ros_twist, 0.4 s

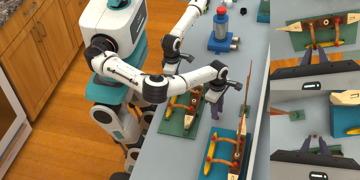R 501 -160 38, 0 0 -100, -31 -95 0, 36. L 296 -64 66, 1 0 -100, -3 -100 0, 28. Base. Camera 661 -1246 1368, -30 62 -72, 95 30 -14

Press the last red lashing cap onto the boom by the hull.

right_twist: {linear: {x: 0.000, y: 0.000, z: 0.000}, angular: {x: 0.00, y: 0.00, z: 0.00}}
right_gripper: {position: 0.036}
left_twist: {linear: {x: 0.000, y: 0.028, z: 0.104}, angular: {x: 0.00, y: 0.00, z: 0.00}}
left_gripper: {position: 0.028}
cmd_vel: {linear: {x: 0.000, y: 0.000}, angular: {z: 0.000}}
